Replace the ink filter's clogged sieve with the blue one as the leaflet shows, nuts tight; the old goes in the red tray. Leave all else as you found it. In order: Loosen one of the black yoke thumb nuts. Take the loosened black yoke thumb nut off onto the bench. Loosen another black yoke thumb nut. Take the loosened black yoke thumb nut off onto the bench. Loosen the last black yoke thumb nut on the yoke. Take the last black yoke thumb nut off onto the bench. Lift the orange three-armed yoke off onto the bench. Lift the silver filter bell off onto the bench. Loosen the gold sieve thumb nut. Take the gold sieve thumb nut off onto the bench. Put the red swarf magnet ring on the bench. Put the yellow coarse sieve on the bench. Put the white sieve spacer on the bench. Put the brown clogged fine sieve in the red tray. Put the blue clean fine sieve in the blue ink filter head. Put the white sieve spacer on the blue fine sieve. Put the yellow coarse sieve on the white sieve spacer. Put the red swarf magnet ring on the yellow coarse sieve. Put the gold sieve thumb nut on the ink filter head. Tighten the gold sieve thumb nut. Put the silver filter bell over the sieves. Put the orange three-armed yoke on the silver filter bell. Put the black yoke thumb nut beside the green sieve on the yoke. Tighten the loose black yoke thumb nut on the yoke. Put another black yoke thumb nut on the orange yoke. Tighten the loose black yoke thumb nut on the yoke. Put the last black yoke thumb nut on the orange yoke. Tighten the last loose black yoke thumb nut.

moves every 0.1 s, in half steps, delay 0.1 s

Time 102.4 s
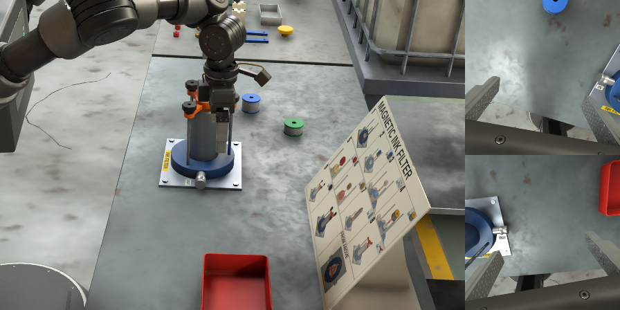C532 R502683558500600500512500401110e452603520 L490690688500600500512500401110e434609713

hold
R500494500 L500494500
R500480500e500482500 L500480500e500482500
R500462500e500464500 L500462500e500464500
R500448500e500450500 L500448500e500450500
R497448500e500448500 L497448500e500448500
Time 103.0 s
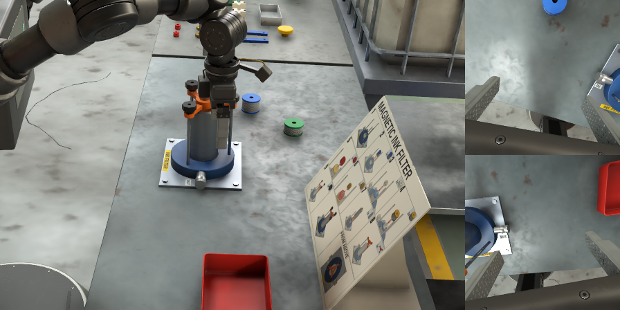C532 R502679558500600500512500401110e452600521 L491687688500600500512500401110e434606713

R498454499e501452498 L500454500e502452501
R500470500e501466498 L500470500e502466501
hold
hold
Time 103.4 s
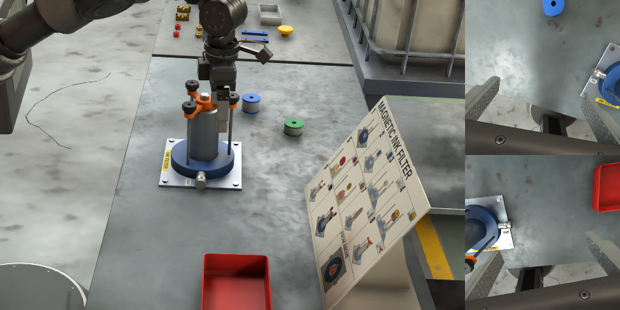C532 R502671558500600500512500401110e452591520 L490678688500600500512500401110e434597713

hold
hold
hold
B500500497
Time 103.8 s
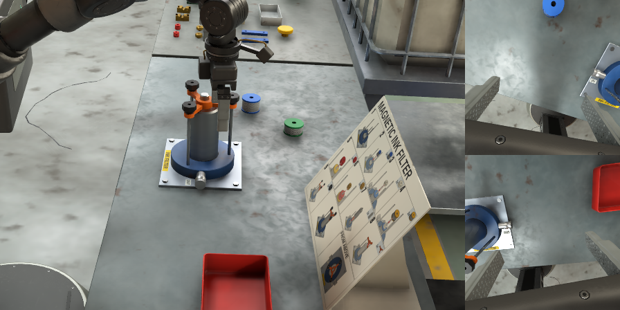C532 R502671558500600500512500401110e452590520 L491678688500600500512500401110e434596713

B502500488
B505500473
R500500497 L501500496 B507500457
R501502493 L504500493 B509500444
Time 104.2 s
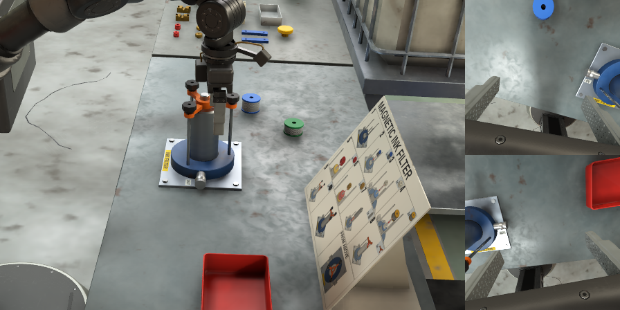C532 R501670551500600500507500400110e450590517 L495678681500600500507500400110e439596710

B511499434
L501498496 B512499427
R498500499 B513499424
R498500499 B513499424
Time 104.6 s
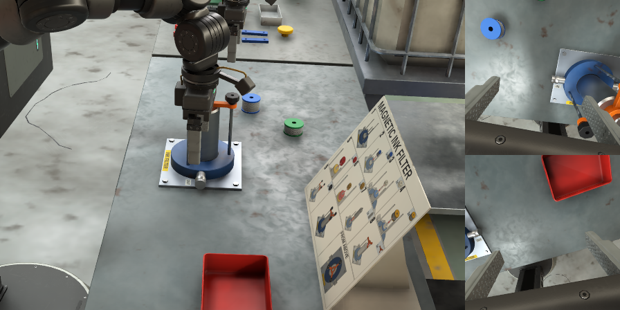C532 R492671523500600500488500401110e436590501 L512678652500600500488500401110e460596693

B512499427
B511499434
L497498500 B509499445
R499498504 B507500456
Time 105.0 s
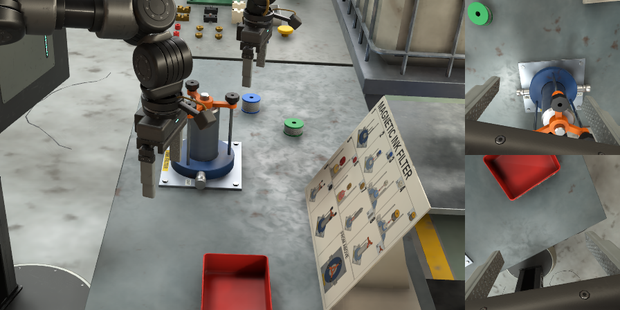C532 R477671497500600500468500405110e417590487 L523678619500600500468500405110e481597669

B505500472
R500496506 L500498506 B503500487
R503498505 L499500507
L500500506
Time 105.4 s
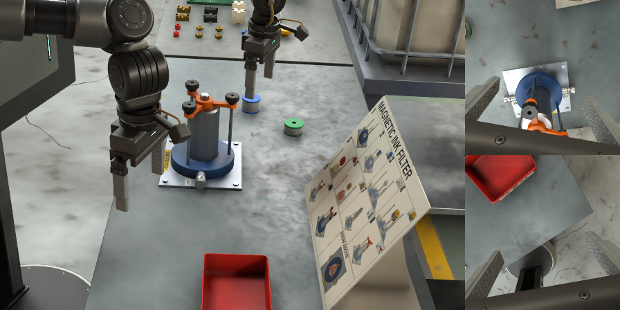C532 R470671489500600500461500408110e408590482 L525678607500600500461500408110e488596657

hold
hold
hold
hold
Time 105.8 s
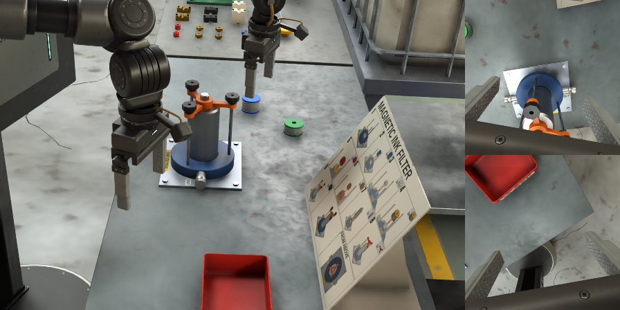C532 R471670490500600500461500408110e409590482 L525678608500600500461500408110e488596658

hold
L497500500500544500500
L493500499500590500460
L489498498500620500460
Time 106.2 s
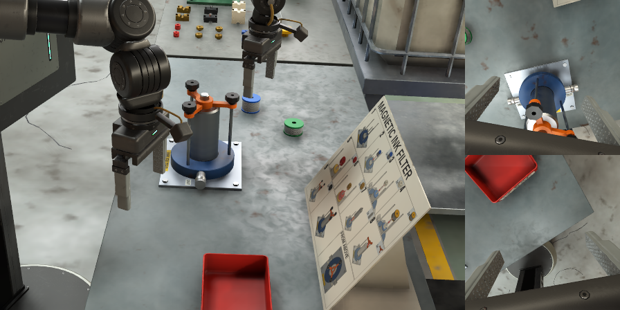C532 R471670490500600500461500408110e409590482 L524678608500600500447500415110e488596658

L484498497500622500460
L481500497500624500500e493490502
L479500497500622500460e499498504
L477500496500622500462
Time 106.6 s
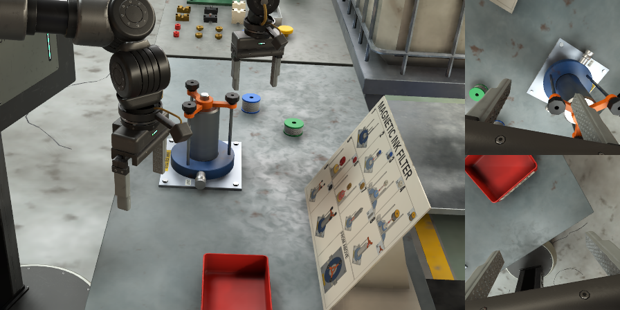C532 R471671490500600500461500408110e409591482 L521678608500600500402500481074e486593658

L473500495500622500500e498496506
L468500494500622500500e495492506
L465500491500622500500e495492506
L464498492500622500500e496494505
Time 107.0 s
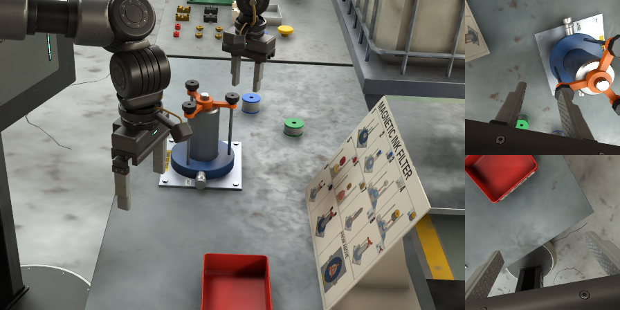C532 R471670490500600500461500408110e409591482 L516678606500600500418500558044e486593659

L464498492500622500500
L463498494500622500500
L461500493500622500500e495492503
L461500493500622500500e496494502
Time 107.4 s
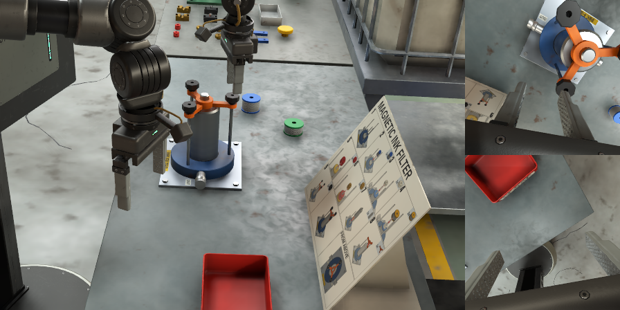C532 R471671490500600500461500408110e409591482 L509678605500600500486500599044e484591660

L463500491500622500500
L463500491500620500500
L461500493500622500500
L461498493500622500500
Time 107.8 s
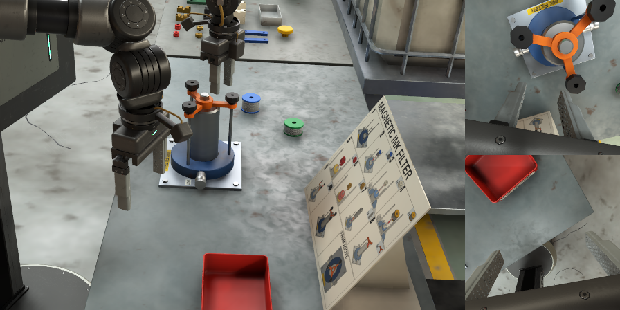C532 R471671490500600500461500408110e409590482 L502678603501600500561500579044e483589660

L461498493502622501500e483478493
L464498492502620501500e480476490
L464500492502622501500e481478491
L467500492499622502500e497496500
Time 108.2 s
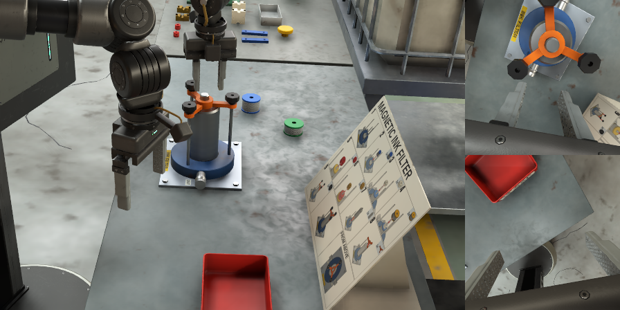C532 R471671490500600500461500408110e409590482 L495678602500600500600500509044e479585659

L471500493499622502500e502502501
L474500496500622500500
L477500496500622500500
L480498496500622500500
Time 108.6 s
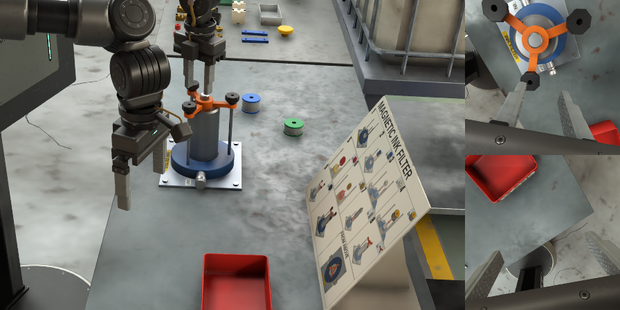C532 R471671490500600500461500408110e409591482 L489678601500600500575500434044e478584659

L483500495500622500500e488486492
L487500497500622500500e487484491
L490500499502614501500e487486491
L494500500502576501500
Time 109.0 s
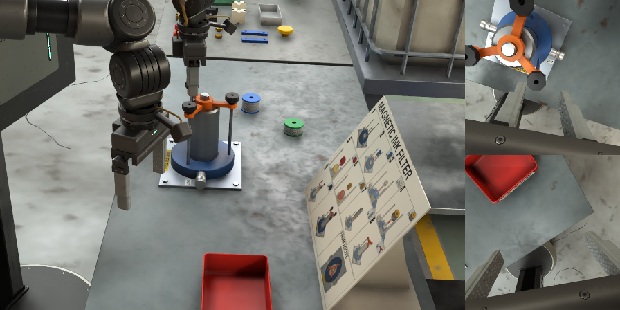C532 R471670490500600500461500408110e409590482 L486678600500600500504500400044e476581657

L497500500500536500500
hold
hold
hold
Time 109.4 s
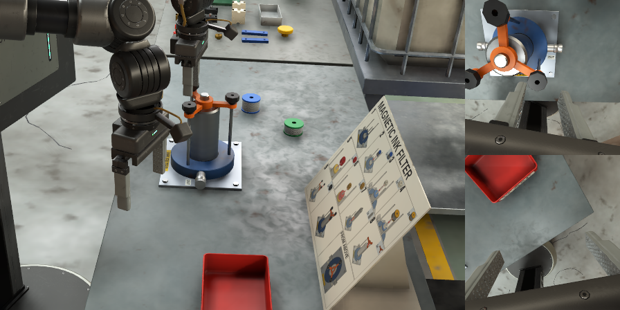C532 R471670490500600500461500408110e409591482 L486678600500600500479500402044e475580657

L498508509500512500500
L494520516500522500500
L495546514500520500500
L499564507
L499566502
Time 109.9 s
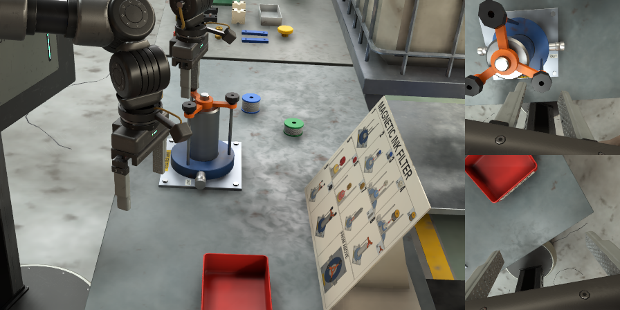C532 R471670490500600500461500408110e409590482 L485681602500600500470500405044e477582658

L498552499
L498528499
L500510500500500500460
L499500502500500500460
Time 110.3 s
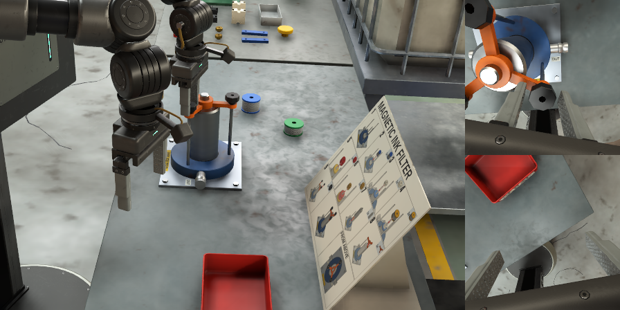C532 R471671489500600500461500408110e409591482 L485692602500600500469500405044e482588655

L499500502500500500460
L500500500500500500467
L500500500500492500500
L500500500500454500500
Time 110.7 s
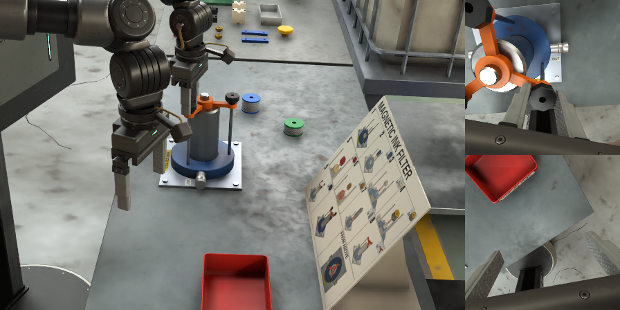C532 R471671490500600500461500408110e409590482 L485692602500600500469500405032e482588655

L500500500500410500500e515520510
L500500500500380500500
L500500500500372500500
L500500500500372500500
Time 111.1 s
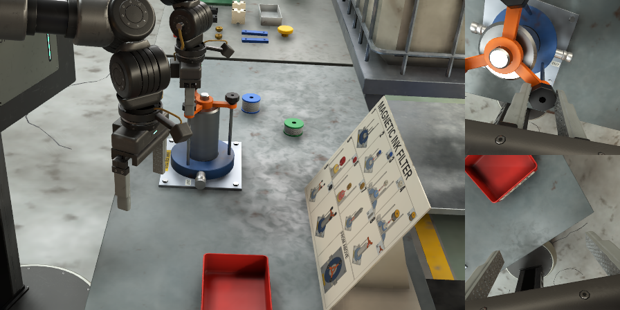C532 R471671490500600500461500408110e409591482 L485692602500600500517500401032e484591656

L500500500500374500500e507506504
L500500500500374500500
L500500500500372500500
L500500500500372500500e505508504
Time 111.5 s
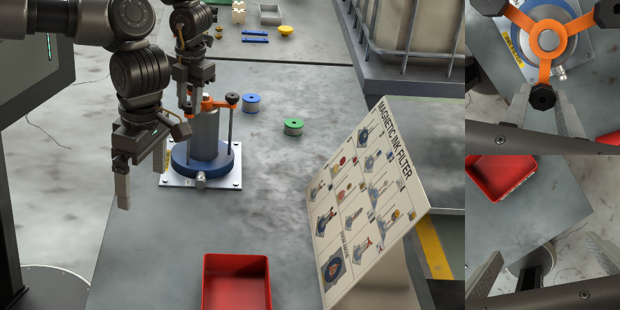C532 R471670490500600500461500408110e409590482 L485692602500600500585500447032e486592657

L500500500500372500500
L500500500500372500500
L500500500500374500500e504506501
L500500500500372500500
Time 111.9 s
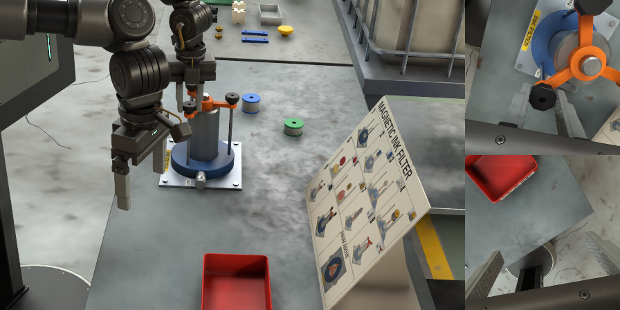C532 R471671490500600500461500408110e409591482 L485692602500600500596500528032e487594658

L500500500500372500500
L500500500500372500500e504508501
L500500500500372500500
L500500500500372500500
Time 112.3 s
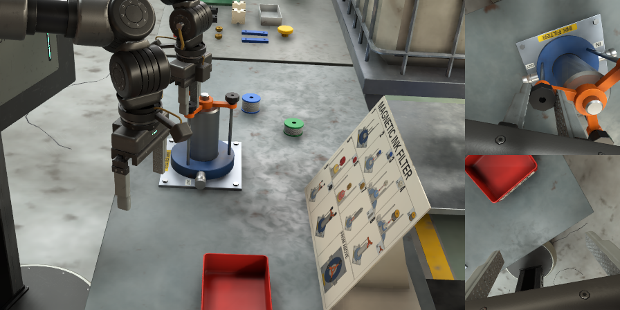C532 R471671490500600500461500408110e409590482 L485692602500600500543500590032e488596658

L500500500500372500500e504506501
L500500500500372500500
L500500500500374500500
L500500500500372500500
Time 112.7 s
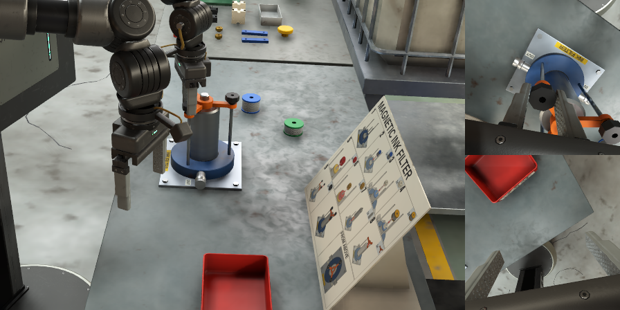C532 R471670490500600500461500408110e409590482 L485692602500600500462500592032e489597659

L500500500500374500500e503506500
L500500500500372500500
L500500500500372500500
L500500500500374500500e504506501
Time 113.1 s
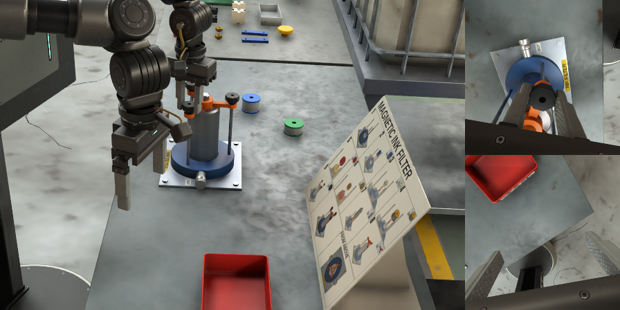C532 R471671490500600500461500408110e409590482 L485692602500600500405500532032e490599659

L500500500500374500500
L500500500500374500500
L500500500500380500500e503508503
L500500500500420500500
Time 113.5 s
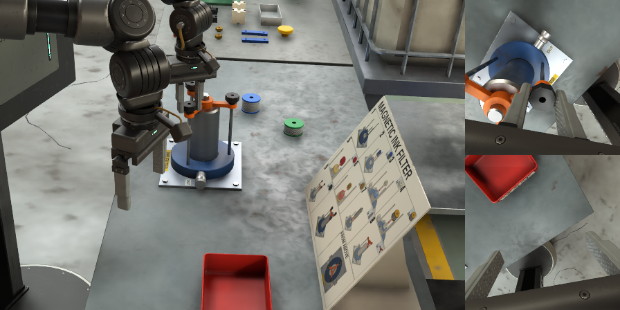C532 R471670490500600500461500408110e409590482 L485692602500600500413500451032e491600659

L500500500500462500500
hold
hold
hold
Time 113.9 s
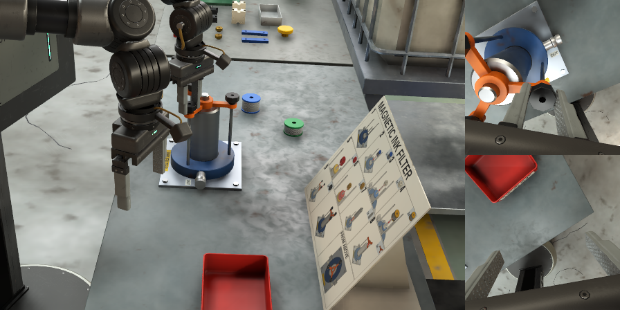C532 R471670490500600500461500408110e409591482 L485692602500600500436500423032e491601659

L500500500500500500510
L500500500500500500507
hold
hold
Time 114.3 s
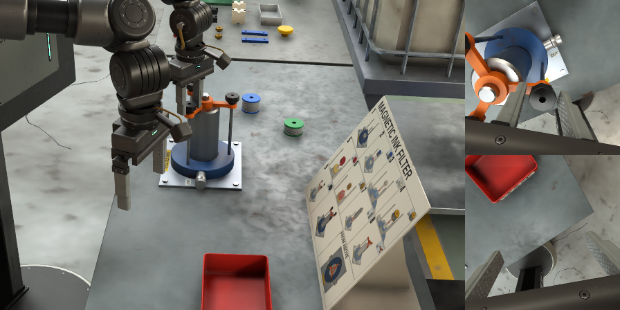C532 R471671490500600500461500408110e409591482 L485692602500600500436500423039e491601659

L499500502500528500500
L499500502500576500500
L500500500500616500500e496490499
L500498500500632500500
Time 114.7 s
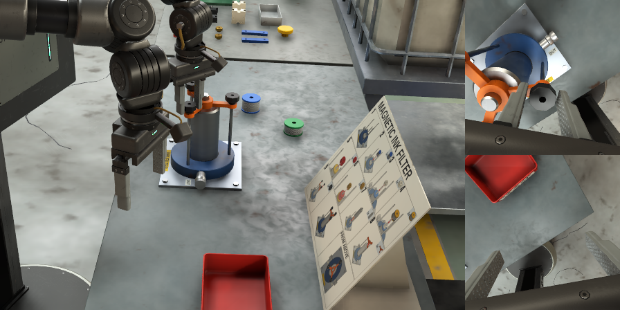C532 R471670490500600500461500408110e409591482 L485692602500600500416500446039e491601660

L500498500500634500500
L500500500500636500500e494490498
L500500500500636500500
L500500500500636500500
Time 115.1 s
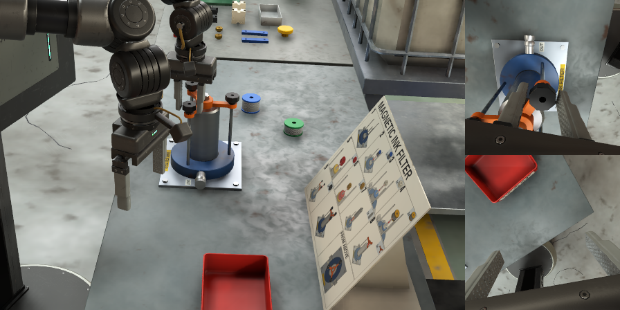C532 R471671490500600500461500408110e409590482 L485692602500600500405500531039e490599659

L500500500500636500500e493490496
L500500500500636500500
L500498500501634498500
L500500500500636500500
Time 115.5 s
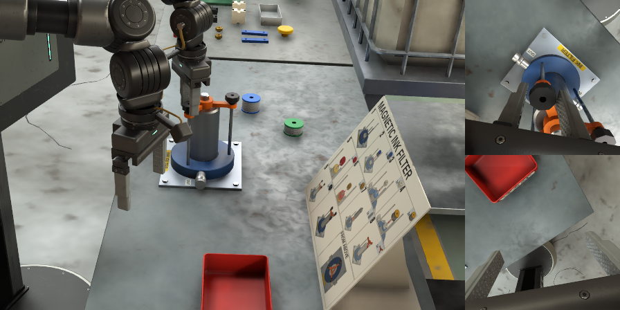C532 R471671490500600500461500408110e409591482 L485692602500600500465500594039e488597659

L500500500500636500500e494490498
L500500500500636500500
L499498502500636500500
L499500502500636500500e494490500
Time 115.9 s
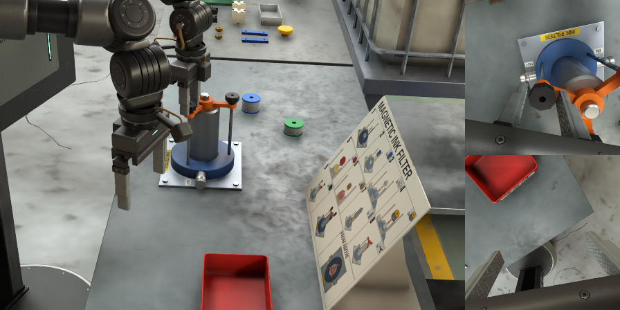C532 R471670490500600500461500408110e409590482 L485692602500600500552500586039e488595658

L500500500500636500500
L500500500500634500500
L500500500500636500500e493490499
L500500500500636500500
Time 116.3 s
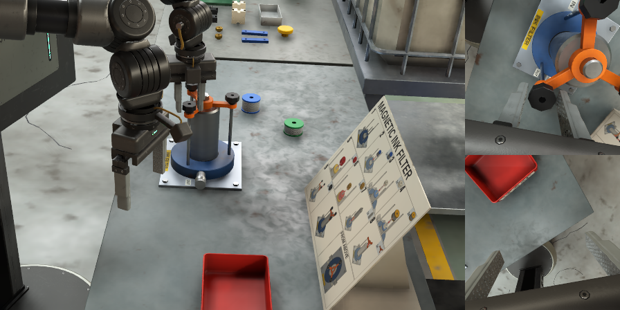C532 R471671490500600500461500408110e409590482 L485692602500600500599500512039e487594658

L500500500500636500500
L498498499500636500500e494490498
L500500500500610500461
L500500500500562500500
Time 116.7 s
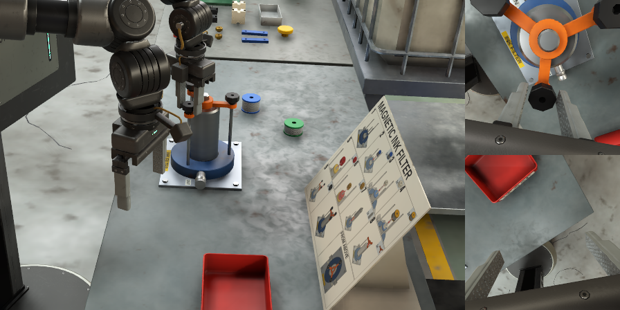C532 R471670490500600500461500408110e409590482 L485692602500600500572499431039e485592657

hold
hold
hold
hold
L500500500500472500500
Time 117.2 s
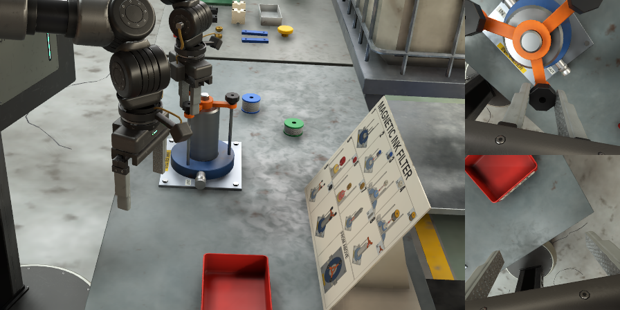C532 R471670490500600500461500408110e409590482 L485692602500600500559500420033e485592657

L500500500500424500500
L500500500500384500500e503504503
L500498500499368502500
L500498500500366500500
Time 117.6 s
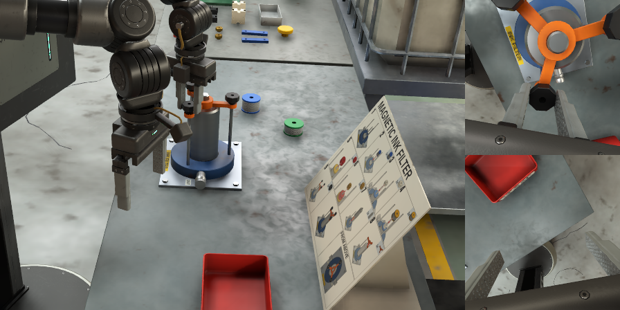C532 R471671490500600500461500408110e409590482 L485692602500600500592500460033e486593657

L500498500500364500500e506508502
L500498500500364500500
L500498500500364500500e504506501
L500498500500364500500
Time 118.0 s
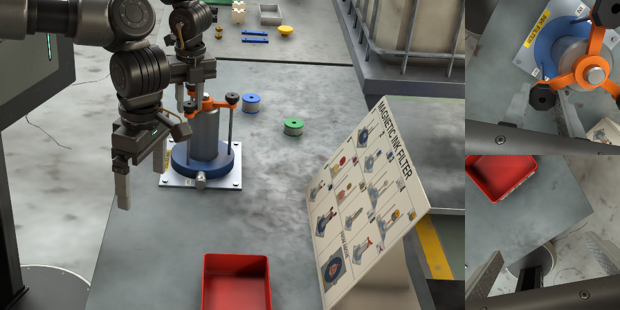C532 R471670490500600500461500408110e409590482 L485692602500600500588500547033e487594658

L500500500498364499500e503506503
L500500500498364499500
L500500500498366499500
L500500500500364500500e506508502
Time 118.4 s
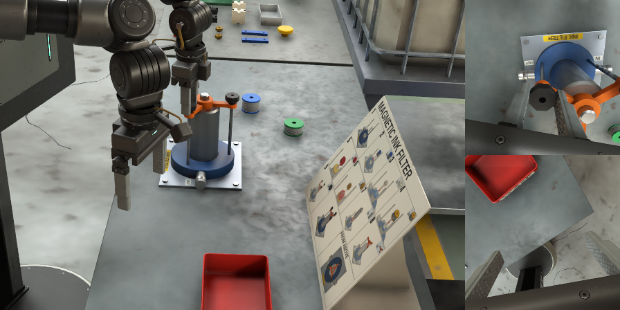C532 R471671490500600500461500408110e409591482 L485692602500600500519500598033e488596658

L500500500500364500500
L500500500500362500500
L500500500500364500500e505506504
L500500500500364500500
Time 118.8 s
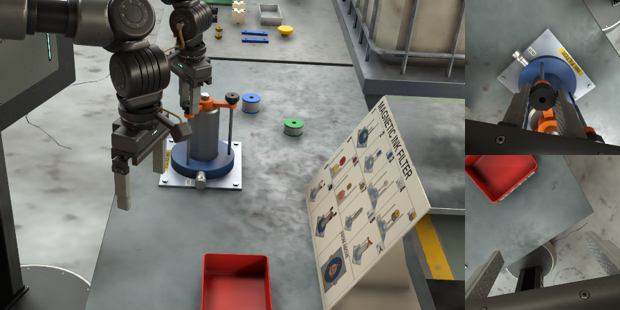C532 R471671490500600500461500408110e409590482 L485692602500600500435499576033e489598659

L500500500500364500500
L500500500500364500500e505508504
L500498500500364500500
L500498500500364500500
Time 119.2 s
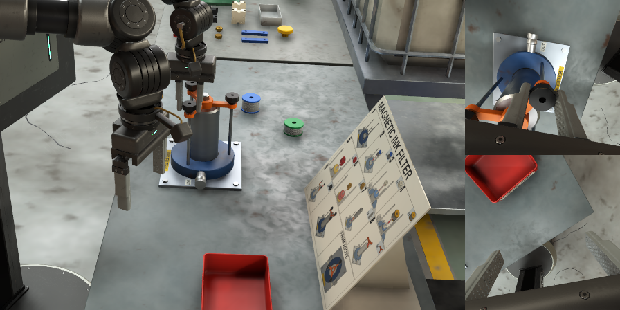C532 R471671490500600500461500408110e409591482 L485692602499600500400499496033e490599659

L500498500500364500500e503506500
L500500500500390500500
L500500500501438498500
hold
